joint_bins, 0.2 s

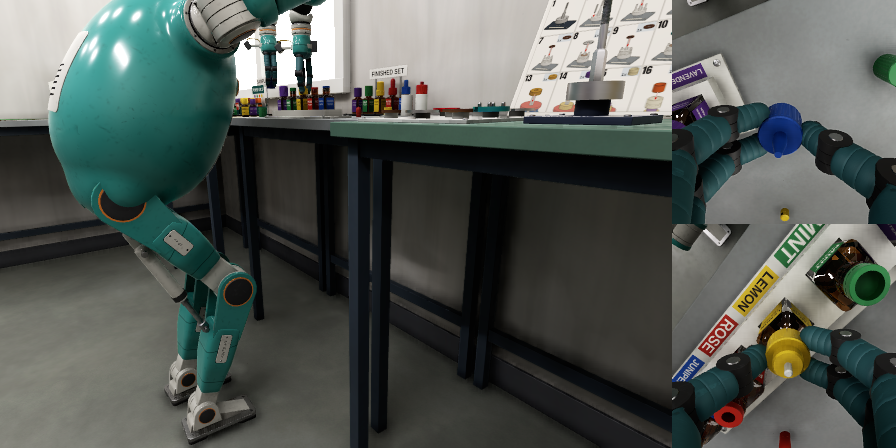R joints 140 48 -88 111 114 -80 45, 399 -2 946, 0 0 -100, 70 71 0, 18, tips 0 -17 145, 12 18 146, -12 17 146. L joints 130 87 -79 124 -66 93 133, 408 227 979, 0 0 -100, 38 92 0, 17, tips 0 17 144, 12 -17 146, -12 -17 146. Torso joints 371. Base. Camera -270 -1100 883, 56 78 -28, 81 -58 -2

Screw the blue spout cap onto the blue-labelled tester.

135 128 120 128 131 134 204 6 128 128 128 128 128 128 128 128 128 128 128 128 128 128 128 128 6 128 128 128 128 128 128 128 128 128 128 128 128 128
